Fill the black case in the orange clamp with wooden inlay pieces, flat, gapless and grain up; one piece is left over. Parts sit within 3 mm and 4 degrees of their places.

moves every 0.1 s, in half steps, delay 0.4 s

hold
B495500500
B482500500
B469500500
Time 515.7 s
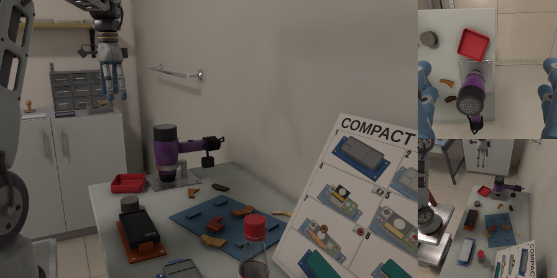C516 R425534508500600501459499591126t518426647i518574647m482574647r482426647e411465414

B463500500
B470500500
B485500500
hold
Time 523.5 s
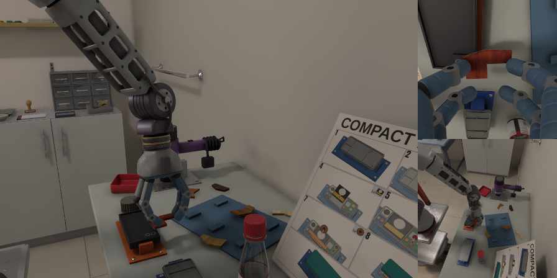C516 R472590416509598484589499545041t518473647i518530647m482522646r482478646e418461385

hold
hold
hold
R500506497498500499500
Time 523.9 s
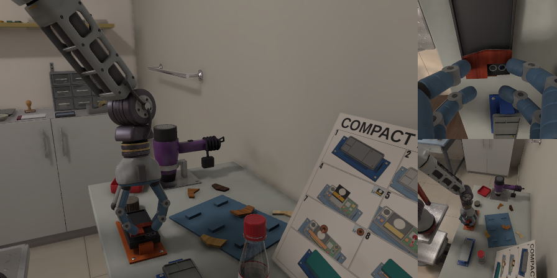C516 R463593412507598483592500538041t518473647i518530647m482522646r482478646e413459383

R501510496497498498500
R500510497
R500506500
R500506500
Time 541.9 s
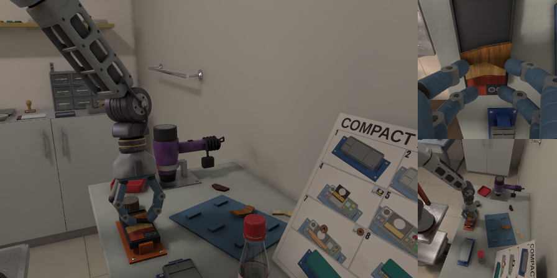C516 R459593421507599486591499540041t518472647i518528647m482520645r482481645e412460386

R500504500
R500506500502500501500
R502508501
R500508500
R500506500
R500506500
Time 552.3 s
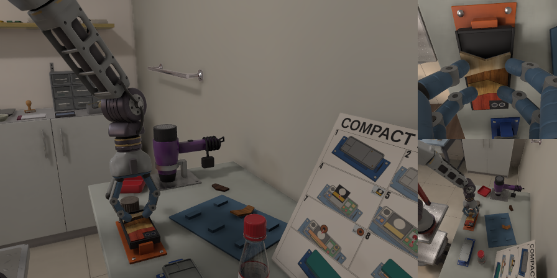C516 R456595428507599487592498538041t518472646i518529647m482520645r482479645e412461389

hold
R500502500
hold
hold
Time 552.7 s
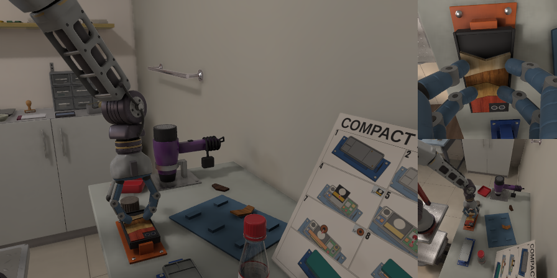C516 R456596428507599487593498538041t518472646i518529647m482520645r482480645e413461390

Rt500506499i500492498
Rt500503500i500495499m500504501r500497501
Rt500498500i500501500m500509502r500491502
Rt500495500i500504500m500513502r500488502
Rt500495500i500505500r500490501
Rt500495500i500506500
Ri500505500
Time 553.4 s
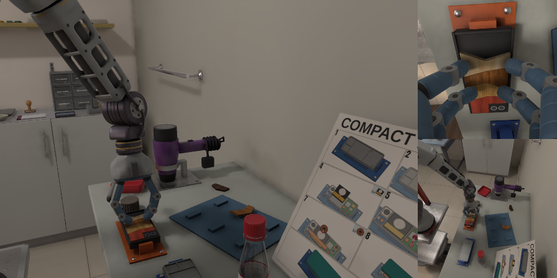C516 R456596428507599488593498538041t518472647i518529647m482520645r482479645e413461390

hold
Ri500501500
R502492501i500499500
R502484501t500501500m500499500r500502500
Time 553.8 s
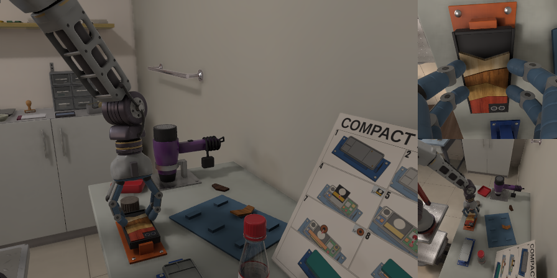C516 R456596428507599488593498538049t518467647i518532647m482532647r482468647e413461390

R505480506t500502500i500497500m500497499r500503500
R514480518500502500500t500506499i500492499m500491498r500508499
R537482541500510500500t500502500i500498500m500499500r500501500
R555488564500520500500m500502500r500498500
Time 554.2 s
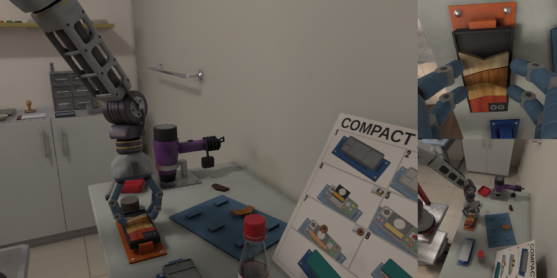C516 R456595428507599487592498538053t518466646i518534647m482533647r482467647e413461390

R565496578497536500500m500504501
R569500583497548500500
R571502587498554499500
R569500586498556499500
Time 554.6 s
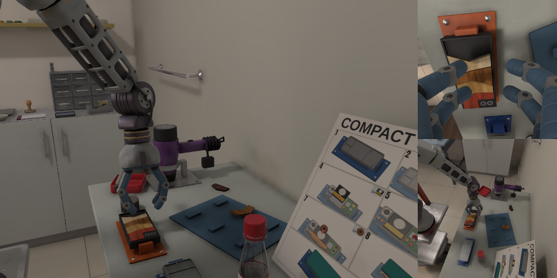C516 R462591435506599487594498533045t518469646i518530646m482528646r482471646e414462391

R569500586497554500500
R571502587499554502500
R569502589500554500500
R569502589498554499500
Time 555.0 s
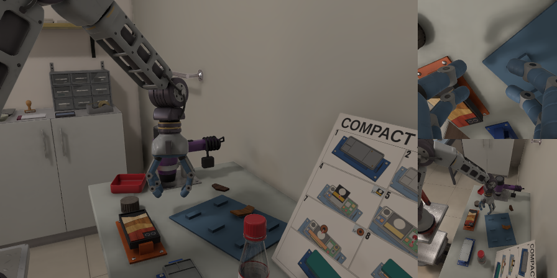C516 R476591453500599484600499497047t518469646i518531646m482531647r482468646e426470405

R569502589500552500500
R569508583500548500500
R556518569500534500500
R542530552500518500500
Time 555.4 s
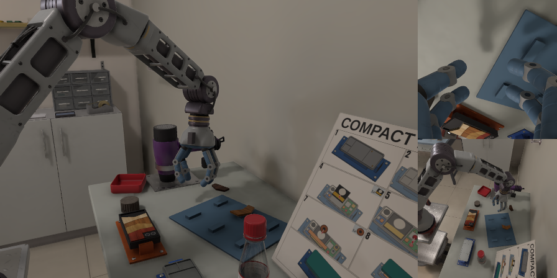C516 R491591472492598484590500457047t518469646i518531646m482531647r482468646e439484418

R524530529
R510526510
R502512501
hold
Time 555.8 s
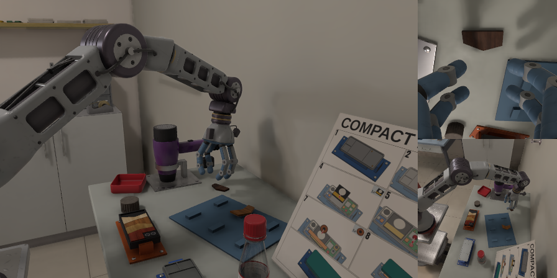C516 R504593489487598486573500432047t518469646i518531646m482531647r482468646e451503429

hold
R500500500
R500502500
R496508499
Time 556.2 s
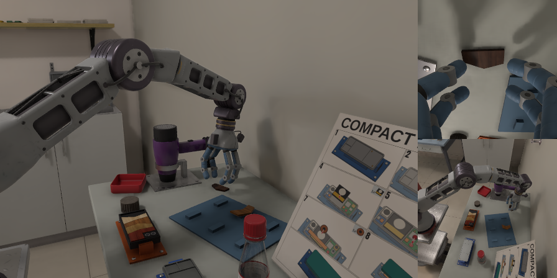C516 R506598491487598487572500431047t518469646i518531646m482531647r482468646e454510432

R492516497501500498500
R491522499
R493526500501500498500
R496524499
R498514499
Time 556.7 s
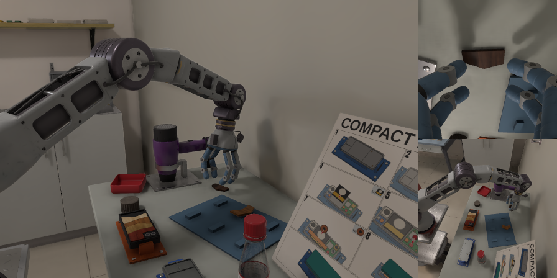C516 R505598491487598487572500431047t518469646i518531646m482531647r482468646e453510432

hold
hold
Rt500501500i500499500m500498500r500501500
Rt500505500i500495500m500495500r500505500
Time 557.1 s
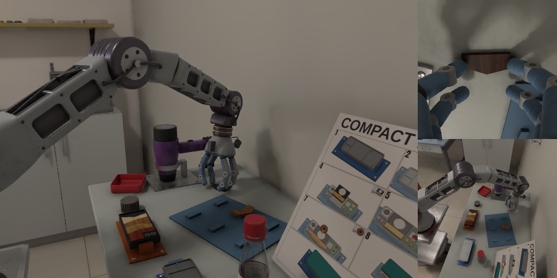C516 R504603491488599488572500431047t518469646i518531646m482531647r482468646e453509433

hold
Rm500495500r500505500
Rt500505500i500495500m500496500r500504500
Ri500495500r500503500
Rt501500500i500495500
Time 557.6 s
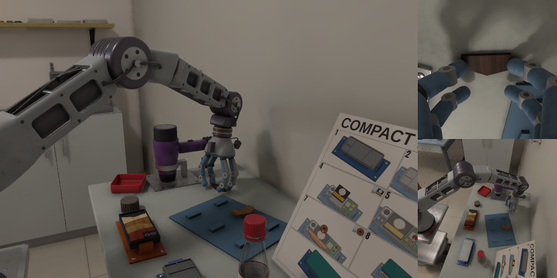C516 R504604491488599488572500431045t518470646i518531647m482528647r482471646e453509433

Rt500502499i500497499m500498499
Rt500506498i500492498m500493498r500506498
Ri500492498m500493498r500507498
hold
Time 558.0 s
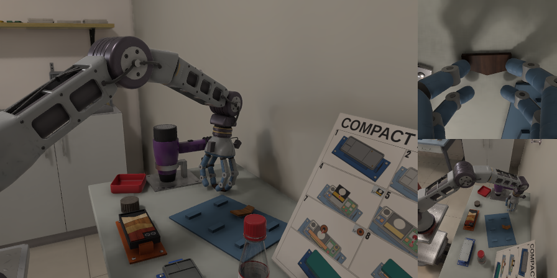C516 R504603491489599488572500431041t518473647i518530647m482524647r482475646e453509433

Rr500502500
hold
hold
R500490497
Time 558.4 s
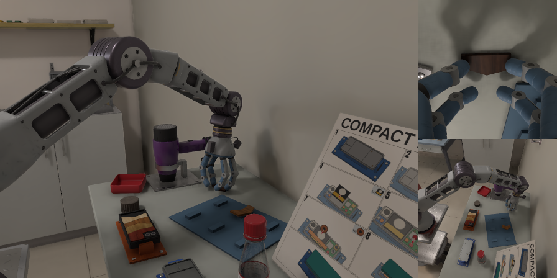C516 R504604491489599488572500431041t518472646i518529646m482518645r482481645e453509433

R496472495499498502500
R484446481500490500500
R467434464500478500500t500506499i500493499m500501500r500499500
R447446440500462500500t500505499i500495499m500502501r500498501
R433474425499450502500
R424488417497446500500i500494499
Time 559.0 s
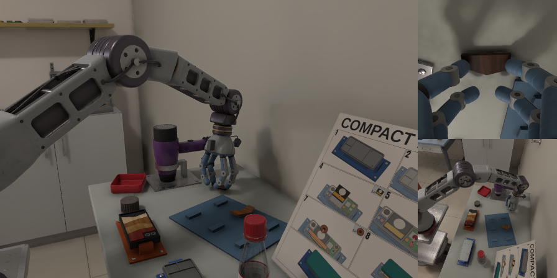C516 R504601490488598487573500431041t518472646i518529646m482517645r482482645e452508432

R423498416497444500500r500499500
R424498417497444500500
R427498416498444499500i500493498m500499499r500501499
R424498417500444500500t500505499i500492498r500502499
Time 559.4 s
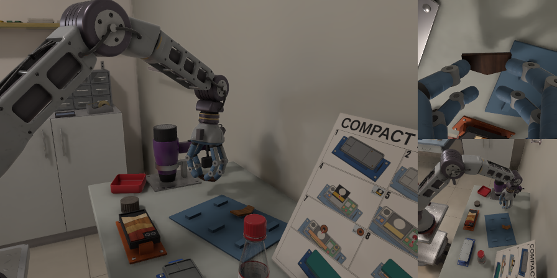C516 R493591478492599485588500453041t518473646i518530647m482518645r482480646e442490423

R423500418499444502500i500493499r500501500
R426500421497446500500t500504499i500494499m500501500r500499500
R430500423497452500500t500505499i500493498r500499500
R437504433500466500500t500504499i500494499m500501501
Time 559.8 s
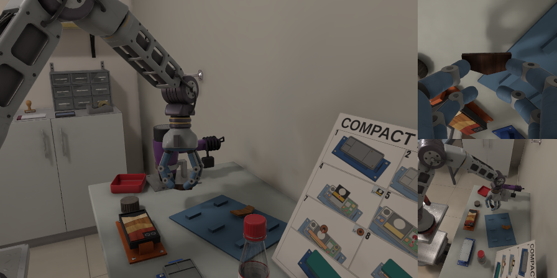C516 R477590460501598482600498493041t518473646i518530647m482518645r482480645e429474411

R449508447500482500500
R467512467
R482514484
R492510494
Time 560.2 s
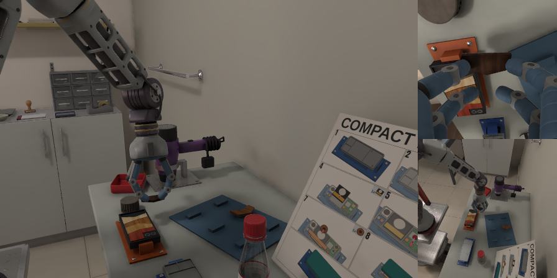C516 R461590442508598483594498533041t518473647i518529647m482518645r482480645e416464398

hold
hold
hold
R501502498
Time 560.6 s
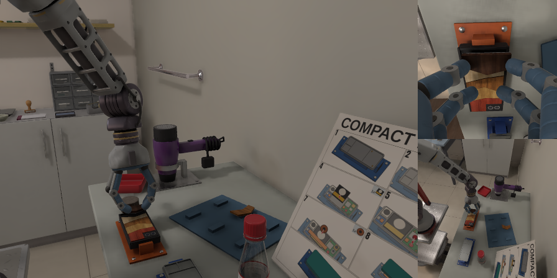C516 R454593434510598484591498541041t518473647i518529647m482519645r482480645e411461393

R501504498499500502500
R500506500
R500506500
hold
R501504498
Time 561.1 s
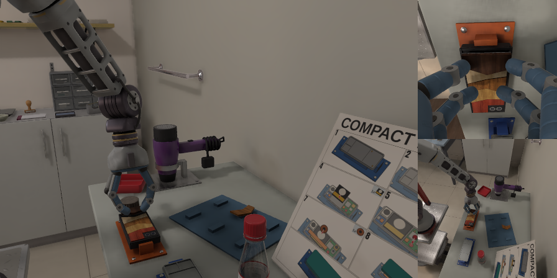C516 R453593434510598483591498541041t518473647i518529647m482519645r482480645e411462393

R501506498
R501506498
hold
R502502501
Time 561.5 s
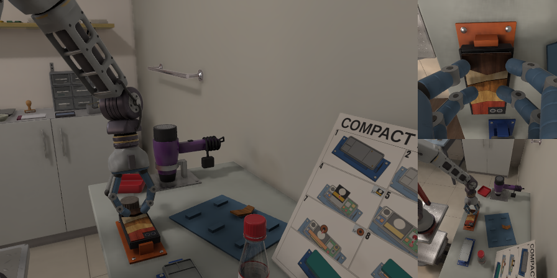C516 R453594434509598483591499541041t518473647i518529647m482519645r482480645e412462394

hold
R502502501
hold
hold
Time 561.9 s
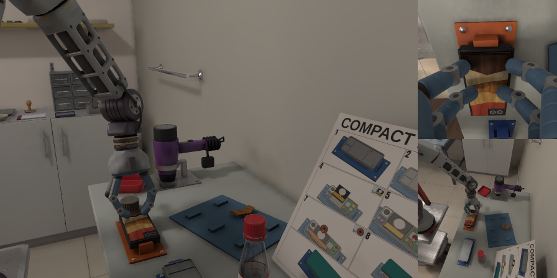C516 R454595434509598483591499541041t518473647i518529647m482519645r482480645e413462394

hold
Rt500504499i500496499m500502500r500498501
Rt500500499i500499499m500507500r500494501
Rt500496500i500503500m500512501r500489501
Rt500495500i500505500m500513501r500488501
Rm500509501
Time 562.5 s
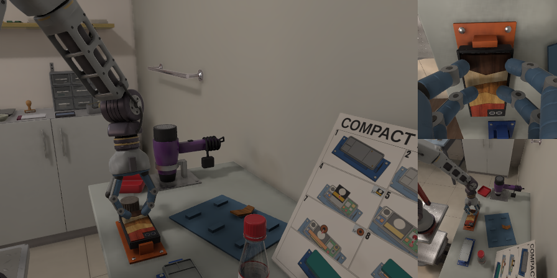C516 R454596434509598483591499541041t518472647i518529647m482519645r482480645e413462395

hold
hold
hold
R500496500
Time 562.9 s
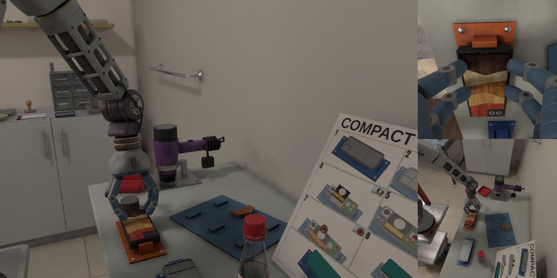C516 R454596434509598483591499541048t518468646i518532647m482531646r482469646e413462395

R500490500
R500482500t500496500i500503500m500503500r500497500
R498476499t500494500i500505500m500505500r500495500
R499462502
R499444502t500498500
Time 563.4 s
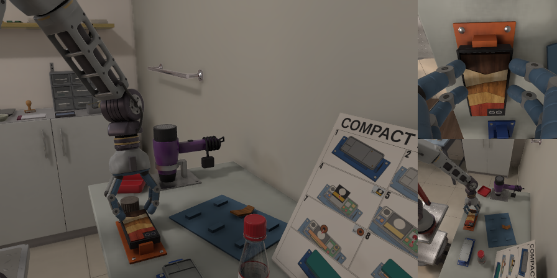C516 R454595434509598483591499541050t518467646i518533647m482533647r482467647e413462395

R500434500
R500436500
R500452500
R502468501
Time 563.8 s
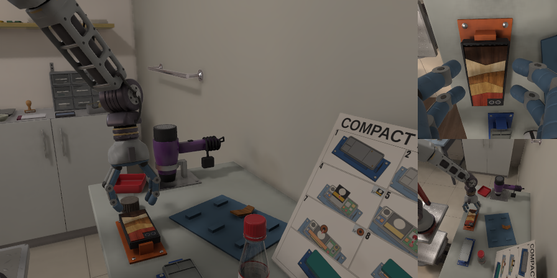C516 R454588434509598483591499541060t518462646i518538647m482538647r482462647e410461391

R500484500
R500494500
hold
hold
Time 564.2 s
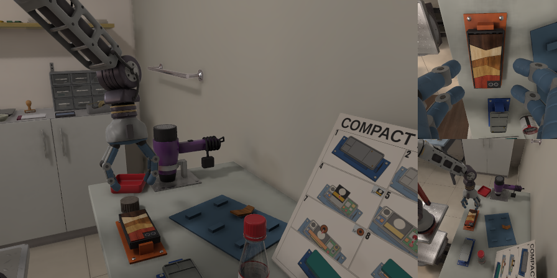C516 R454576434509598483591499541060t518462646i518538646m482538647r482462647e405458383

hold
hold
hold
hold
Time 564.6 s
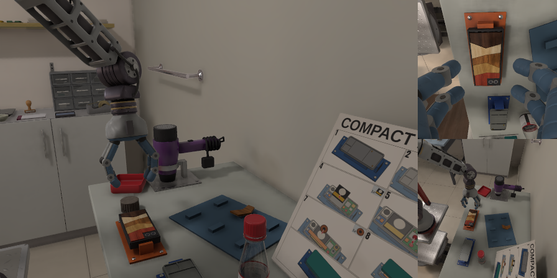C516 R454575434509598483591499541060t518462646i518538646m482538647r482462647e404458382

hold
hold
hold
hold
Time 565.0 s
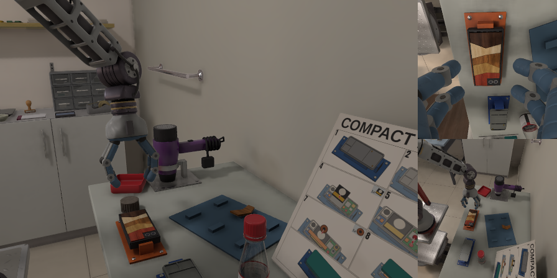C516 R454575434509598483591499541060t518462646i518538646m482538647r482462647e404458382

hold
hold
hold
hold
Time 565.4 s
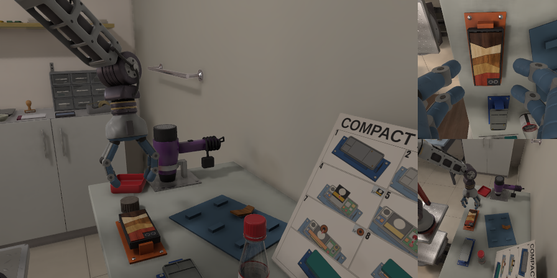C516 R454575434509598483591499541060t518462646i518538646m482538647r482462647e404458382

done
